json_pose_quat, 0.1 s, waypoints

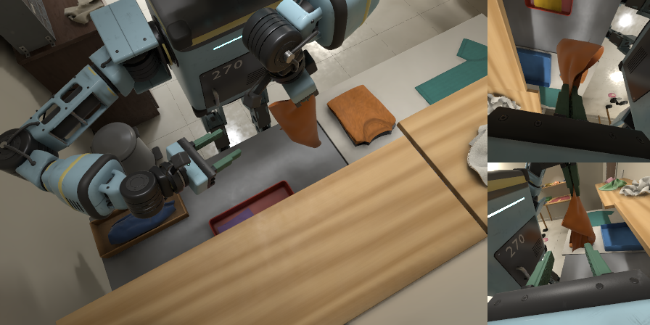R 321 -163 440, -20 94 -27, 98 21 0, 55. L 325 26 498, 2 38 -92, -100 6 0, 3. Base. Camera 610 -234 1045, -35 13 -93, 47 88 -6
{"right": {"position": [0.321, -0.163, 0.440], "rotation": [0.469, -0.501, -0.620, -0.381], "gripper": 0.055}, "left": {"position": [0.325, 0.026, 0.498], "rotation": [0.141, -0.673, 0.714, 0.135], "gripper": 0.003}, "base": [0.000, 0.000, 0.000]}

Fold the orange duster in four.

{"right": {"rotation": [0.470, -0.502, -0.618, -0.380]}, "left": {"rotation": [0.139, -0.673, 0.714, 0.134]}}
